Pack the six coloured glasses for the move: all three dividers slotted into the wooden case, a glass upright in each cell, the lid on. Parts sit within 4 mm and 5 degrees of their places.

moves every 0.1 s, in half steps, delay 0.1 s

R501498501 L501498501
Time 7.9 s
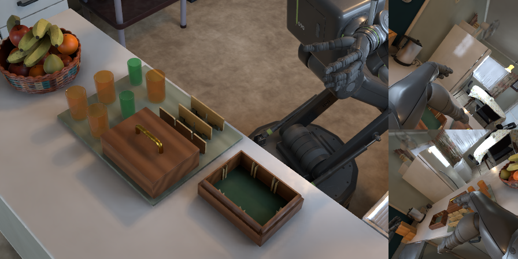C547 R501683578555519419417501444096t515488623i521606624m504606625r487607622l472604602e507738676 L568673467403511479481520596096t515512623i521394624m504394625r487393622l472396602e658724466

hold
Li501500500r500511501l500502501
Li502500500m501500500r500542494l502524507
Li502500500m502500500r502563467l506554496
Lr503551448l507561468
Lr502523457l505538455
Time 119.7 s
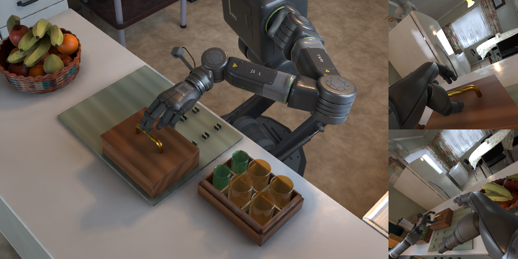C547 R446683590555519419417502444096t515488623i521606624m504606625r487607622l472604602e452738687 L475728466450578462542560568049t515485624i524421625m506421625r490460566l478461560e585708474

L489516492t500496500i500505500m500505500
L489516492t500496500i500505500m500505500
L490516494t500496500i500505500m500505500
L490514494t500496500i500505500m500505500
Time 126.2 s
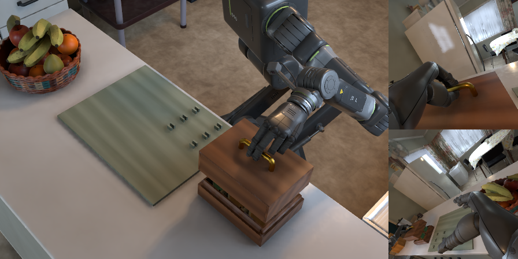C547 R446683589555519419417502444096t515488623i521606624m504606625r487607622l472604602e452738687 L535712432451578462537559572000t515460623i524450625m507452624r490457556l478458551e625738492

L499538503e510520515
L499538503e512518516
L499536503
L501532502
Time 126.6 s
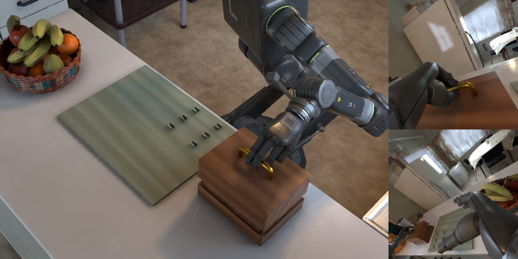C547 R446683589555519419417502444096t515488623i521606624m504606625r487607622l472604602e452738687 L535720432451578462537559572000t515460623i524450625m507452624r490457556l478458551e627742495

L502526504
L502518504
L499508503
hold
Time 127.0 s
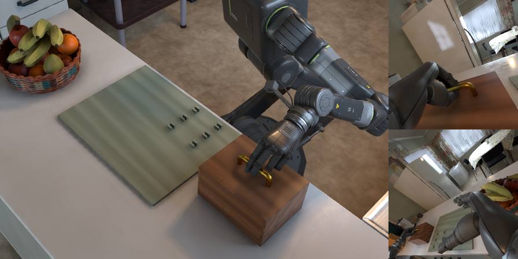C547 R446683589555519419417502444096t515488623i521606624m504606625r487607622l472604602e452738687 L535726432451578462537559572000t515459623i524450625m507452624r490457556l478458551e629744497

Lt502487496i498507498
hold
hold
L502498504t500494497i498505498m499503498
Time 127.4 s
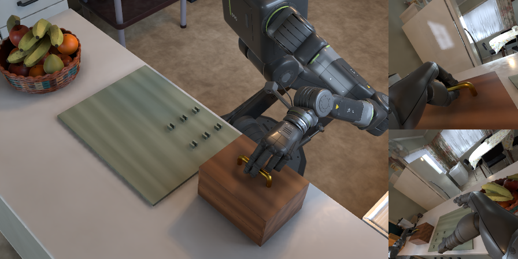C547 R446683590555519419417502444096t515488623i521606624m504606625r487607622l472604602e452738687 L535727432451578462537559572000t516459623i525448626m507452624r490457556l478458551e629744497

Lt500500499i499501499m500501500
L502496504t500501500i500499500m500499500
L502494504t500501500m500498500
L503494505t500502500i500498500m500497500
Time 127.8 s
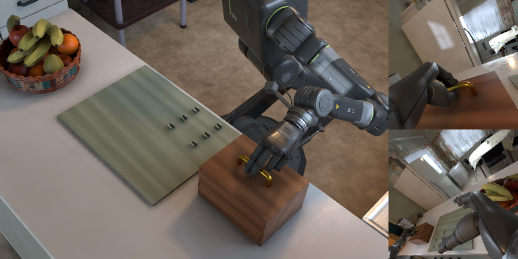C547 R446683590555519419417502444096t515488623i521606624m504606625r487607622l472604602e452738687 L535727432451578462537559572000t516461624i525447626m506451625r490457556l478458551e629744497

L503494505t500502500i500497500m500497500
L504492504t499510500i500489499m501487500r500502504l500501503
L504490504t499513500i500488499m500481500r500501503
L508484507t500510501i499490500m500483500r500502507l501502506
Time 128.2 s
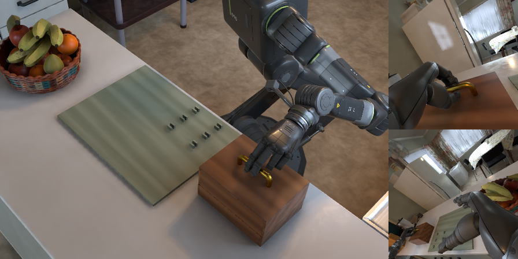C547 R446683590555519419417502444096t515488623i521606624m504606625r487607622l472604602e452738687 L535726433451578462537559572010t515466624i525441626m507442625r490458558l478459552e629744497

L512478512t500504501i499495500m499494501r500501504l501501503
L521464521r500500504l500500503e498504501
L530450530m500503500r500500502l500500502e498506501
L536438545r500500502e497502499
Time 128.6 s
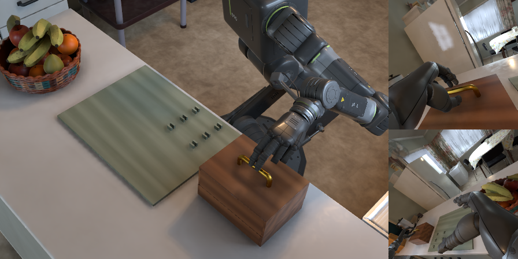C547 R446683590555519419417501444096t515488623i521606624m504606625r487607622l472604602e452738687 L539721435451578462537559572026t515473624i524433625m506432625r490459563l478460557e629744498

L540434558e496498497
L535436572r500501502l501500501
L528444575
L521458565
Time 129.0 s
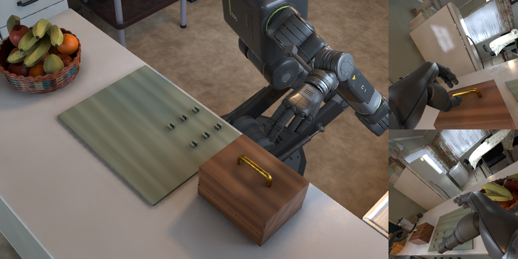C547 R446683590555519419417501444096t515488623i521606624m504606625r487607622l472604602e452738687 L546708447451578461537559572025t515473625i524433625m506433625r490459565l479460559e629745498

L515470548l500501501
L506484526
L501492511
hold
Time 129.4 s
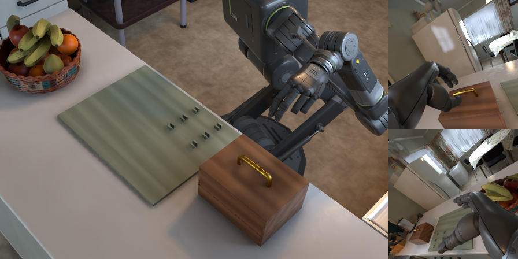C547 R446683590555519419417501444096t515488623i521606624m504606625r487607622l472604602e452738687 L549703456451578461537559572025t515473625i524433625m506433625r490460566l479461560e628744497

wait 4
L500498500
hold
L498500501
L498500501
hold
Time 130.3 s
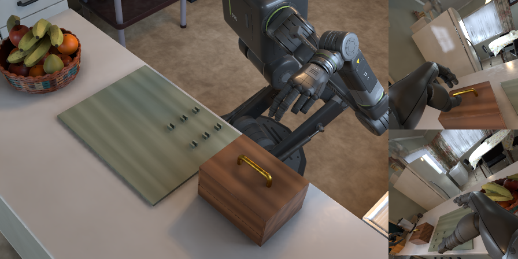C547 R446683590555519419417501444096t515488623i521606624m504606625r487607622l472604602e452738687 L549703455451578462537559572025t515473625i524433625m506433625r490460566l479461560e628743497

hold
hold
hold
hold
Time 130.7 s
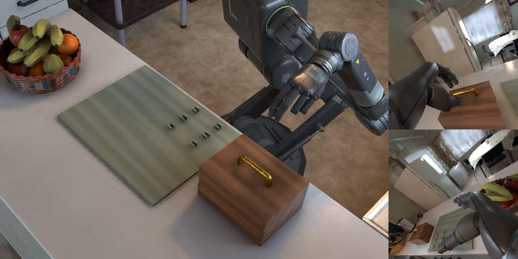C547 R446683590555519419417501444096t515488623i521606624m504606625r487607622l472604602e452738687 L549704455451578462537559572025t515473625i524433625m506433625r490460566l479461560e628743497

hold
hold
hold
hold
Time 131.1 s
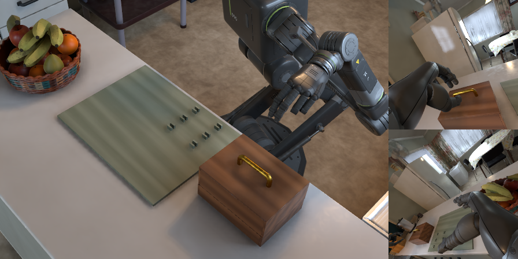C547 R446683590555519419417501444096t515488623i521606624m504606625r487607622l472604602e452738687 L549704455451578462537559572025t515473625i524433625m506433625r490460566l479461560e628743497

done
